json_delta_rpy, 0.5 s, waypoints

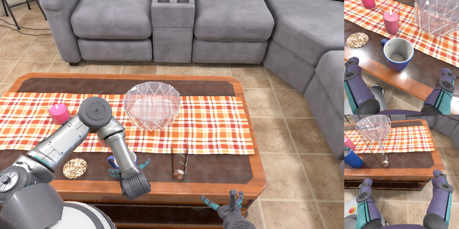R 401 -112 192, 53 64 -55, 77 -64 0, 83, tips 0 -54 94, 8 53 94, -8 53 95. L 294 179 135, 33 72 -61, 92 -40 3, 83, tips 0 65 85, 8 -65 87, -8 -65 87. Camera 72 -245 870, 48 49 -73, 72 -69 1

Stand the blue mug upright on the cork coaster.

{"right": {"position": {"x": 2.6, "y": -5.6, "z": 1.2}, "rotation": {"roll": -0.1, "pitch": 0.1, "yaw": 0.0}, "thumb": {"thumb_x": 0.0, "thumb_y": 0.0, "thumb_z": 0.2}, "index": {"index_x": 0.0, "index_y": 0.1, "index_z": 0.0}, "middle": {"middle_x": 0.0, "middle_y": -0.2, "middle_z": 0.1}}, "left": {"position": {"x": -5.4, "y": -4.7, "z": -26.9}, "rotation": {"roll": 0.3, "pitch": 1.6, "yaw": 3.4}, "thumb": {"thumb_x": 0.0, "thumb_y": 0.1, "thumb_z": -0.2}, "index": {"index_x": 0.0, "index_y": 0.0, "index_z": -0.2}, "middle": {"middle_x": 0.0, "middle_y": 0.0, "middle_z": -0.2}}}
